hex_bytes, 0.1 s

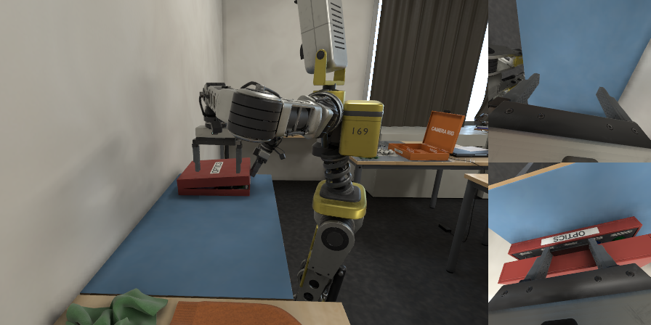R 44 400 1214, -46 89 2, -4 0 -100, 70. L -77 235 748, 0 100 0, -99 0 13, 110. Base. Camera 466, 0 28 96, 100 0 0

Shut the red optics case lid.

80680180F8008008006B8800800800800800800004800800800
